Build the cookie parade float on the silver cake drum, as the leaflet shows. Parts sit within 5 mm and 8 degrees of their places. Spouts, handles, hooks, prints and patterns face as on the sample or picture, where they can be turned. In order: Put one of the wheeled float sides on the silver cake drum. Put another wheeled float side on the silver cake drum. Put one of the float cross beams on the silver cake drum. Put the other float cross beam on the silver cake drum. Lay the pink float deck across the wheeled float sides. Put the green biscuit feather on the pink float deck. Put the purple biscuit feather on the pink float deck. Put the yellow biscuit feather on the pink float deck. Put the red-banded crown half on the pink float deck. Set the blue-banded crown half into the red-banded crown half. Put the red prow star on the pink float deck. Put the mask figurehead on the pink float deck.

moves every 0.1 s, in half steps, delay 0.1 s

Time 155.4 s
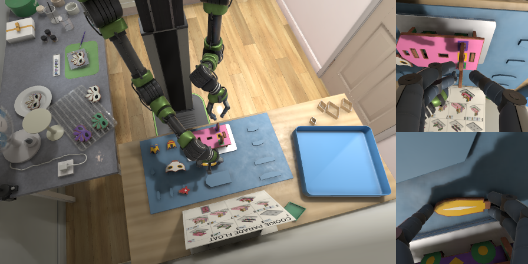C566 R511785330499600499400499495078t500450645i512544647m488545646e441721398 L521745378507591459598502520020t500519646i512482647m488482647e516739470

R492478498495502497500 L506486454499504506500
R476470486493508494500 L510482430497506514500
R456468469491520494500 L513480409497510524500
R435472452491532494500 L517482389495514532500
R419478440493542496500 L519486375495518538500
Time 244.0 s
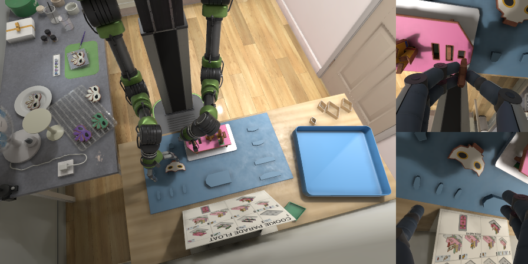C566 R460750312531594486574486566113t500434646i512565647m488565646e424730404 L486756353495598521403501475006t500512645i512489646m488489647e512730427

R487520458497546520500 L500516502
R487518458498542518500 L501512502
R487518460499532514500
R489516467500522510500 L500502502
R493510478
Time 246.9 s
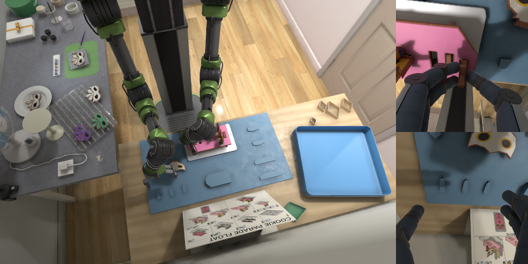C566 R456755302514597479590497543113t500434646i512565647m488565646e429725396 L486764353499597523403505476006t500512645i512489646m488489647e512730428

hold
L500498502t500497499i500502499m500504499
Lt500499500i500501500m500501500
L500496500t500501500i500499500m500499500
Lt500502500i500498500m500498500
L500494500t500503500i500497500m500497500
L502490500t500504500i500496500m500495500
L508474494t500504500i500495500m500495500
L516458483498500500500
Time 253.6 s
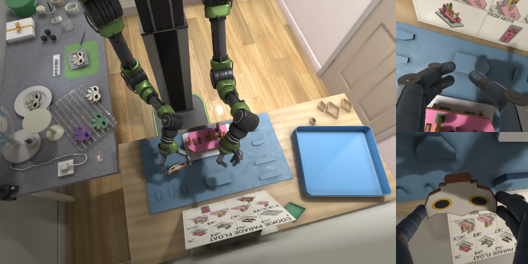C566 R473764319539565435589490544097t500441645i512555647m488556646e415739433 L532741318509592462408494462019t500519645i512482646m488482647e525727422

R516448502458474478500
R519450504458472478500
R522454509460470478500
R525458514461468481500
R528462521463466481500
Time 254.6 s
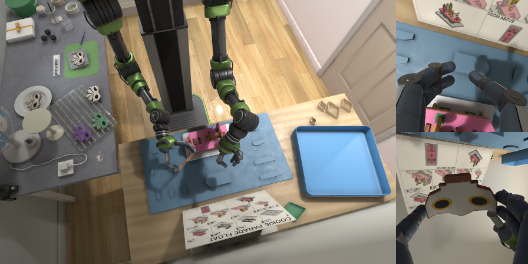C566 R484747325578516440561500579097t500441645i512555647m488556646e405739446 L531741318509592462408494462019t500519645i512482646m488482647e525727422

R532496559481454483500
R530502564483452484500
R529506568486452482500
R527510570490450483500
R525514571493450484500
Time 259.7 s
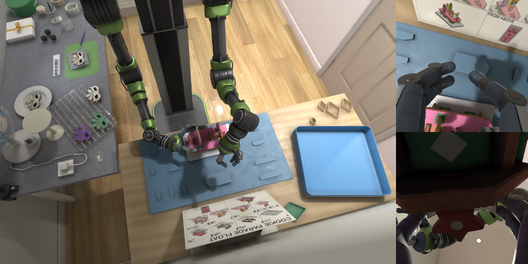C566 R497760357596491525475500597097t500441645i512555647m488556646e409739437 L531741318509592462408494462019t500519645i512482646m488482647e525727422

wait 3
R499500504
R499504506
R497506505
R497510505
R497512503501502502500
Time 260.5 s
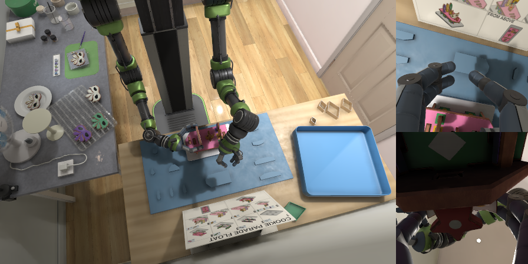C566 R496760357596491525475500597097t500441645i512555647m488556646e409739438 L531741318509592462408494462019t500519645i512482646m488482647e525727422

R499512504
R499510504
R499508504500500500500
hold
Ri500498500m500495501
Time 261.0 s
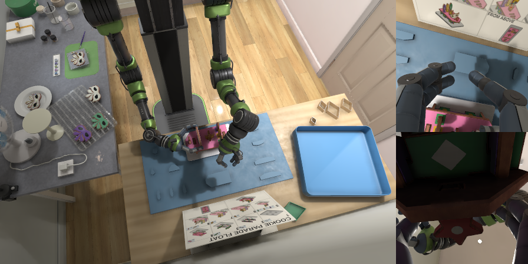C566 R496762357597491525475500597097t500441645i512553647m488555646e409739438 L532741318509592462408494462019t500519645i512482646m488482647e525727422

Ri500499500
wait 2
R499502504
R499504504
R499508504
R499510504
R499510504
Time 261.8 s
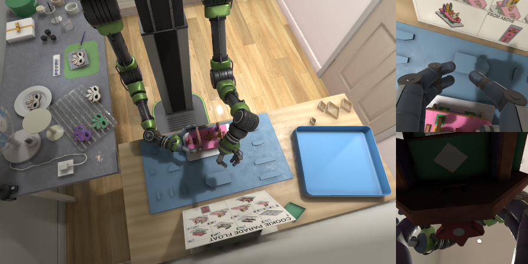C566 R496763357597491525475500597096t500441645i512553647m488555647e409739437 L532741318509592462408494462019t500519645i512482646m488482647e525727422

R499510506t500506501i500498500m500497500
hold
Ri500499500
hold
hold
R499498504
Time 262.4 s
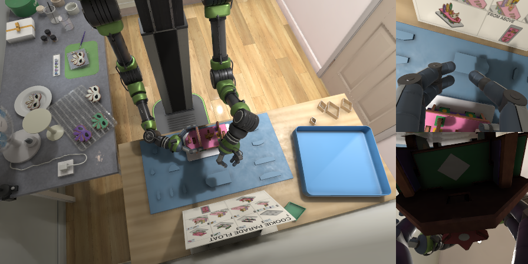C566 R496764357597491525475500597095t500440645i512551647m488554647e410739437 L531741318509592462408494462019t500519645i512482646m488482647e525727422

R499494504
R499486504
R499478504
R499476504
R499480504m500495501
R500486502m500494501
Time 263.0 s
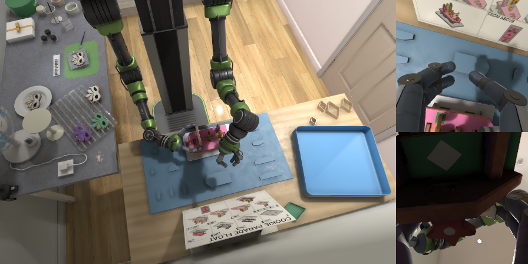C566 R496761358596491525475500597095t500442646i512552647m488556646e409739438 L531741318509592462408494462019t500519645i512482646m488482647e525727422

hold
hold
hold
hold
R498494501 L493498511
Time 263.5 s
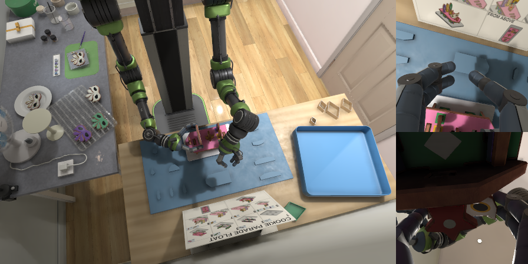C566 R496760357596491525475500597095t500442646i512552647m488556647e409739438 L532741318509592462408494462019t500519645i512482646m488482647e525727422

R498488501 L485496521
R498478500496500499500 L470494540500502498500
R497468497492500498500 L453492561500504498500
R495462495486500499500 L433488585501506496500
R494460492482500498500 L420488605503508495500
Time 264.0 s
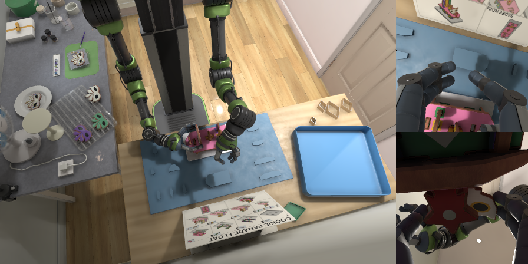C566 R496757357596491525475502597095t500442646i512552647m488556647e409739439 L527740324510592462407494463019t500519645i512482646m488482647e522731428

R494466492482500496500 L411486617504510493500
R494474492486500497500 L406486622504512493500
L404486624504512493500
R499492498496500499500 L404488624506512493500
L406492622505510495500
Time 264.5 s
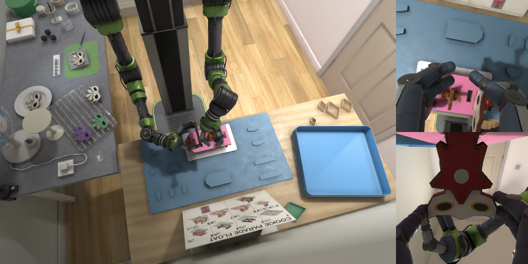C566 R495751355596492526475511596095t500442646i512552647m488556647e409739438 L510738346511592463405499469019t500519645i512482646m488482647e516736445

L411494617505510495500
R500498502 L427500596
L445506571
L466510541
L483512521
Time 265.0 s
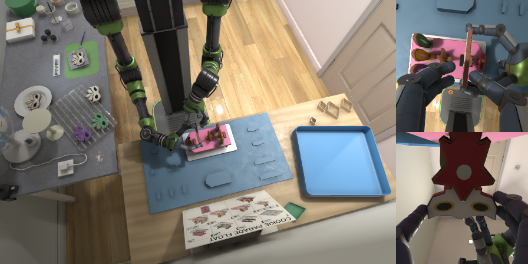C566 R495751355596492526475512596095t500442646i512552647m488556647e409739438 L495738365512593465403503474019t500519645i512482646m488482647e514739458

L492510508500502500500
hold
hold
L500500502500500500500
hold
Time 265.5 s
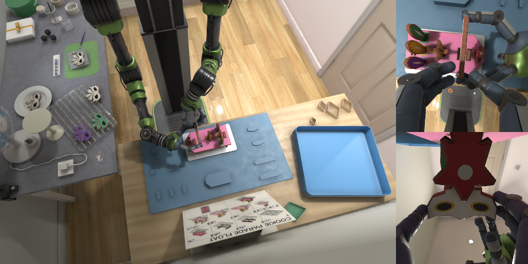C566 R495751355596492526475512596095t500442646i512552647m488556647e409739438 L493739367512593465403503475019t500519645i512482646m488482647e514739459

hold
L502506500
L503514497
L504528491500500502500
L505538487
L506544485
L505542487
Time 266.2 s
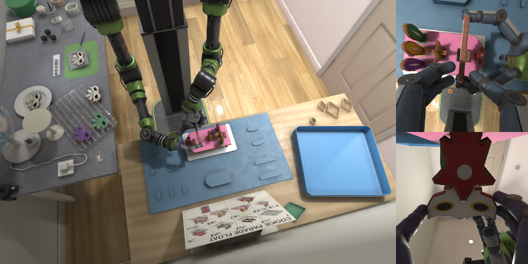C566 R495751355596492526475512596095t500442646i512552647m488556647e409739438 L494744365511593465403502475019t500519645i512482646m488482647e514739461

L503534488
L502524492
L501514496
hold
hold
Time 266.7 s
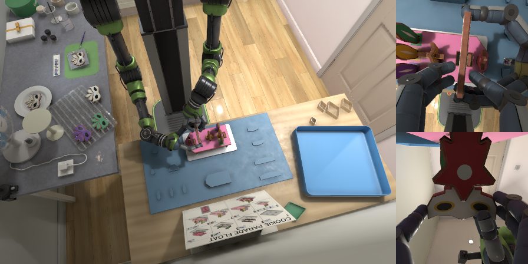C566 R495751355596492526475512596095t500442646i512552647m488556647e409739438 L495750363511593465403502475019t500519645i512482646m488482647e515739462

hold
hold
Lt500496500i500505500m500506499
hold
Lt500496500i500505500m500506499
Lt500496500i500505500m500505500
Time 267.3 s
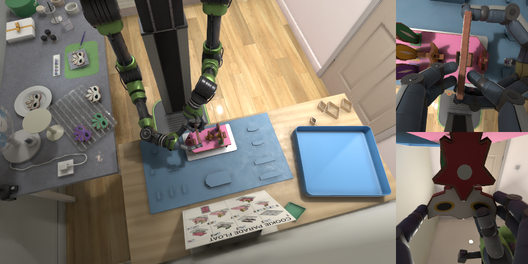C566 R495751355596492526475512596095t500442646i512552647m488556647e409739438 L495750363511593465403502475011t500515645i512487647m488487646e515739462

Lt500496500i500505500m500504500
Lt500496500i500505500m500499500
Lt500499499i500502499m500502499
Lt500496498i500503498m500504498
Lm500505498
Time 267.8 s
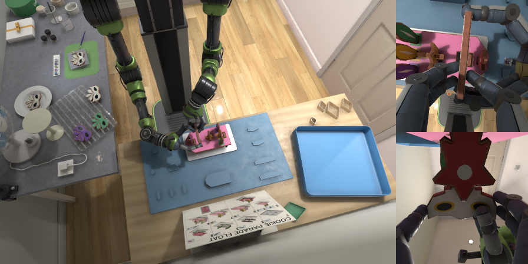C566 R495751355596492526475512596095t500442646i512552647m488556647e409739438 L495750363511593465403502475007t500513645i512489647m488488647e515739462

Lt500495498i500505498
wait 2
R500500502t500502500m500497500
R498500501t500501500m500499500
Rt500499500i500502500m500501500
R496500501t500497500i500503500m500503500
R492500500t500496500i500505500m500504500
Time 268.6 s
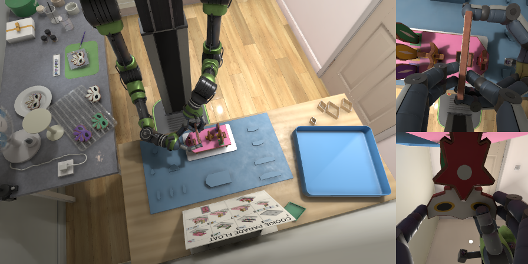C566 R495751355596492526475511596097t500441645i512553647m488558647e409739438 L495750363511593465403502475006t500512645i512489647m488489646e515739462

R486500499t500493500i500510500m500507500
R472500496t500495500i500509500m500505500
R461500491
R457502490i500503499
R465502492
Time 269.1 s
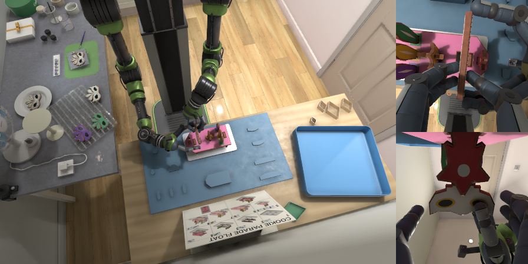C566 R490751354596492526475512596112t500434645i512563647m488564647e409739438 L495750363511593465403502475006t500512645i512489647m488489646e515739462

R476500497
hold
R496498501
hold
hold
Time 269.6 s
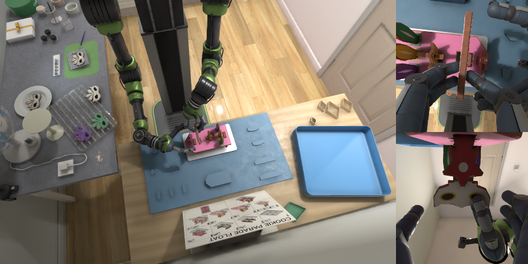C566 R487752353596492526475512596113t500434645i512564646m488564647e409739438 L495750363511593465403502475006t500512645i512489647m488489646e515739462

hold
hold
hold
R500500500
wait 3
R498498501
R494498499500502500500
R485498494500506500500
R472500487500510500500
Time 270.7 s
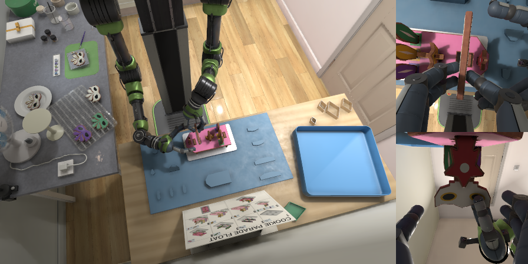C566 R486752353596492525476511596113t500434645i512564646m488564647e409739438 L495750363511593465403502475006t500512645i512489647m488489646e515739462

R456502476500520502500
R441502464500532502500
R432502458499542504500
R430500455499548504500
R430502455501552504500
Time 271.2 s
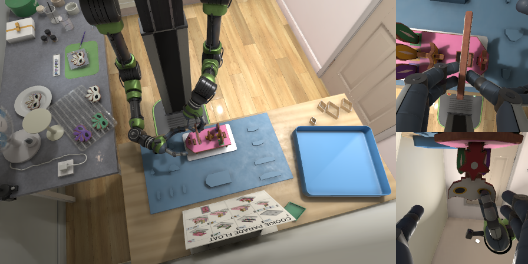C566 R477752346599494508493511599113t500434645i512564646m488564647e408739444 L495750363511593465403502475006t500512645i512489647m488489646e515739462

R432502456501554504500
R431502453503554507500
R429502453504554507500
R427502450504554509500
R426502448506554508500
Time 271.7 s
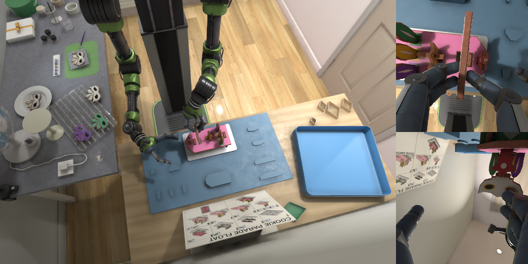C566 R463753336596498473527511596113t500434645i512564646m488564647e407739453 L495750363511593465403502475006t500512645i512489647m488489646e515739462

R424502448506554510500
R422500445508554508500
R421500443508554510500
R419502440510552509500
R418500438512552509500
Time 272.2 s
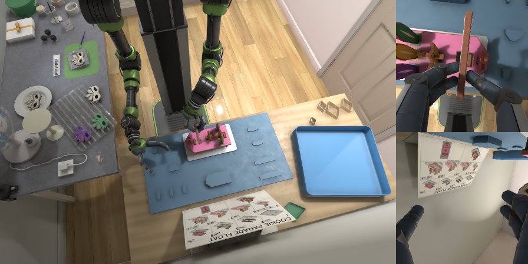C566 R448754324581505441558509581113t500434645i512564646m488564647e407738456 L495750363511593465403502475006t500512645i512489647m488489646e515739462

R416500438514552509500
R416500438517552508500
R416500438517550508500
R416500436519550506500
R415500433521550505500
